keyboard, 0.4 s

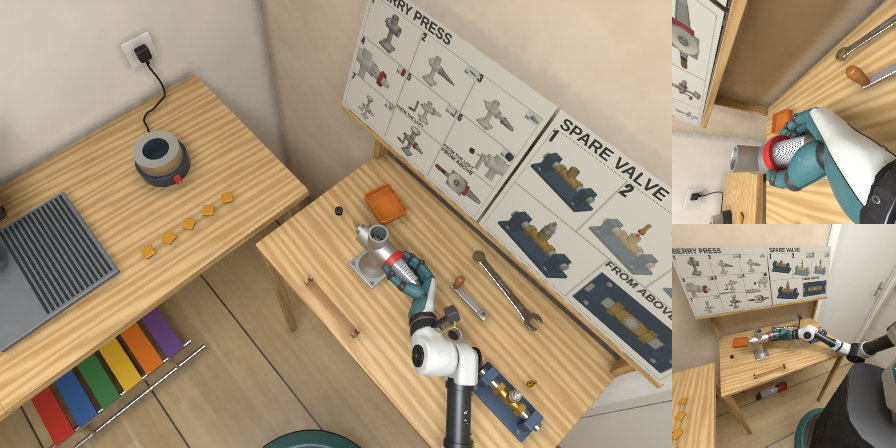R 133 983 402, -67 2 75, 68 44 59, 54, tips 15 13 125, 21 82 126, 3 82 126, -13 78 122, -27 79 110. Base. Camera 1968, 0 89 46, 100 0 0

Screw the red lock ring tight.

> d2 f3 w2 k28 j32 x16 thumb 1 9 -2 middle 1 3 -1 ring 0 4 0 little 0 3 0
